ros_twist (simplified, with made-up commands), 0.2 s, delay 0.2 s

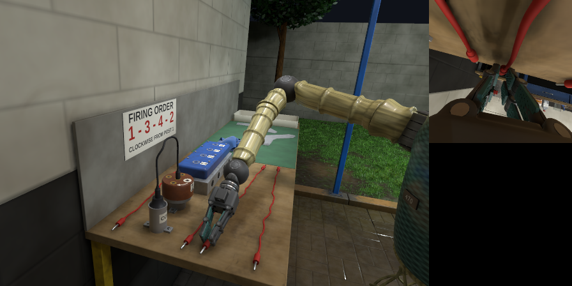R 689 18 41, 22 83 -52, -97 26 -1, 15. Camera 597 643 520, 14 -94 -31, -99 -16 5

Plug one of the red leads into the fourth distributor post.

twist: {linear: {x: -0.015, y: -0.095, z: 0.172}, angular: {x: -0.41, y: -0.55, z: 0.61}}
gripper: {position: 0.000}
